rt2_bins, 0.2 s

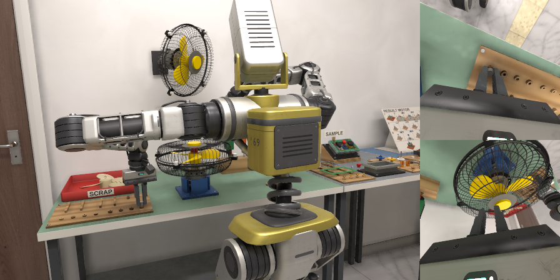R 372 0 268, 41 40 -82, -69 72 0, 20. L 319 329 33, 0 0 -100, -7 100 0, 12. Base. Camera -711 476 407, 91 -37 -16, -38 -92 -4

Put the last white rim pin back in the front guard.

0 128 128 128 128 128 128 209 128 128 137 128 128 128 254 128 128 128
